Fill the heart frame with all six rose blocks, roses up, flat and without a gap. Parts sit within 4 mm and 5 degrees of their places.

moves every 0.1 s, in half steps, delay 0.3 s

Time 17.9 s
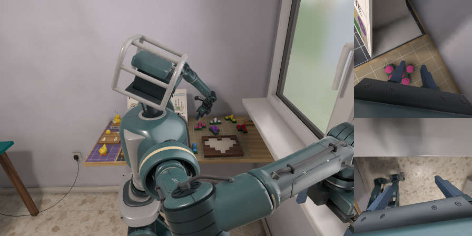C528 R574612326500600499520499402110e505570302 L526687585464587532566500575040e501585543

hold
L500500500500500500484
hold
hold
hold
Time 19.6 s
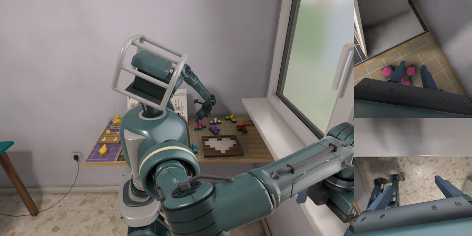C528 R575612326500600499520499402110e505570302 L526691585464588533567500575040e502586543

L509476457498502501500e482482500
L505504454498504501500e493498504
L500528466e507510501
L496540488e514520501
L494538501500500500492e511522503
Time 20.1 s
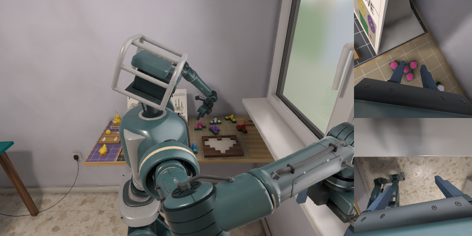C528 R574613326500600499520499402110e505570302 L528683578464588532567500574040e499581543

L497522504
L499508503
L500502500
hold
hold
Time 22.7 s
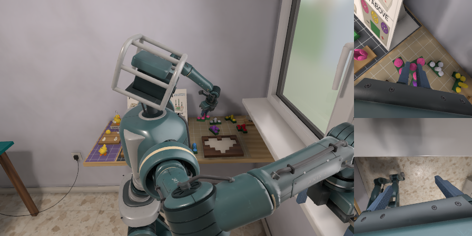C528 R574612326500600499520499402110e505570302 L536666562478587544589500545018e490570541

L550500384500582500500e517506498
L548500385499582498500e520512499
L549500382500582500500e529510494
L549504382498576501500e536520495
L543516389498556501500e556518482
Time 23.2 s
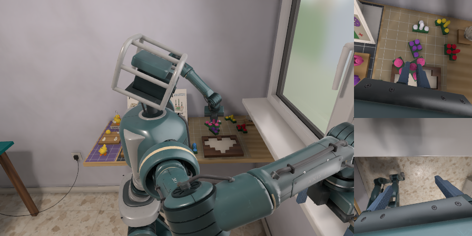C528 R575612326500600499520499402110e505570302 L549665532514587547596500472018e493571540

L536530404497534499500e570526474
L523542436497516499500e561538484
L513546468e544540493
L504538491e525528496
L502520499e512512496
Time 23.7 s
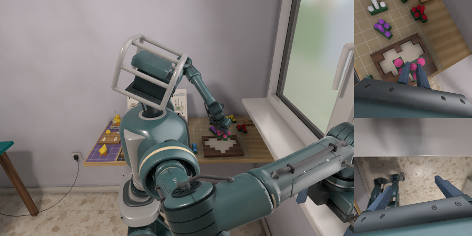C528 R575612326500600499520499402110e505570302 L559670507532587536575500433018e507577536

Le504506498
hold
hold
hold
hold
L500500500
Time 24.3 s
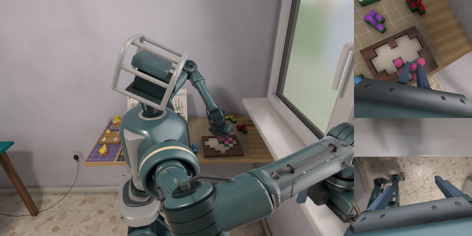C528 R575612326500600499520499402110e505570302 L559675505532588536575499433018e510581536

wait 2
L483502498501498502500
L471508497502496504500
L478522498501496502500
L490538498
L498540501
L500532500
L500524500
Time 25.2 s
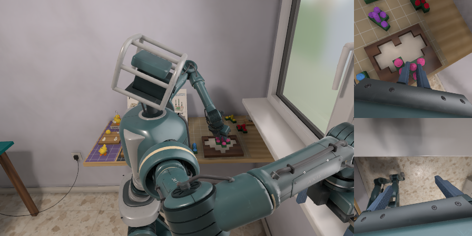C528 R574612326500600499520499402110e505570302 L555679505531588537576501435018e512583535

L500518500
L500512500
hold
hold
hold
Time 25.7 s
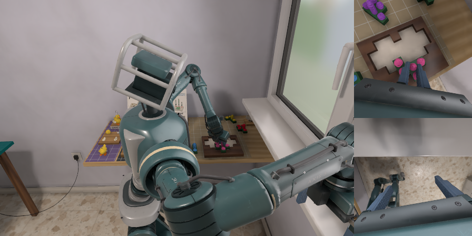C528 R575612326500600499520499402110e505570302 L555686505530588537576501435018e515587535

hold
L500504496
L501508493
L502508495
L502506499
L500504500
hold
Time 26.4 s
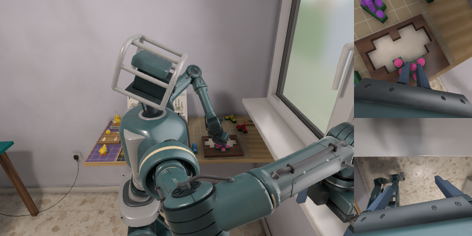C528 R575612326500600499520499402110e505570302 L555687504530588537576501435018e516588534

hold
L499500498500500500511
hold
L500500500
hold
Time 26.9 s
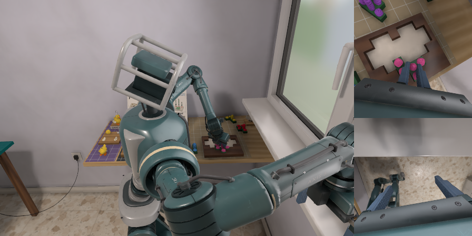C528 R575612326500600499520499402110e505570302 L555688504531588537576501435019e516588534

hold
hold
L500480500
L499456503
L498436522498504501500
L496434548497506504512
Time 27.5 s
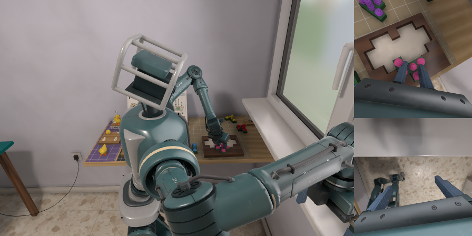C528 R575612326500600499520499402110e505570302 L555687504530588537576501435029e516587534

L492458579496510505500
L490486602494516505500
L488502615493518508500
L488504615493518508500
L490506614493520508500
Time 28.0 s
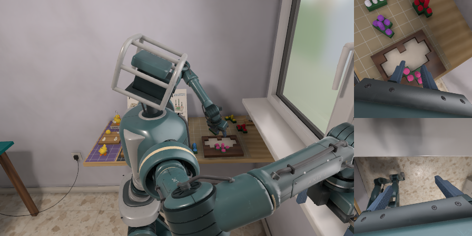C528 R575612326500600499520499402110e505570302 L554675519531590531571500429041e494582546

L489510612495520507500
L488516606497516506500
L489524596497512506500
L492532570
L496534543
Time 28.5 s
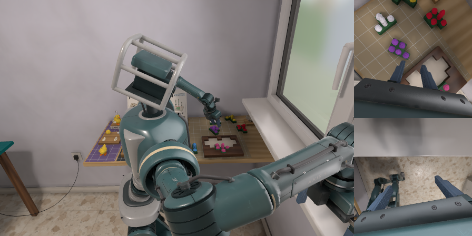C528 R574612326500600499520499402110e505570302 L551677548529594520559499419041e470592554

L499522519
L501506506
hold
hold
hold
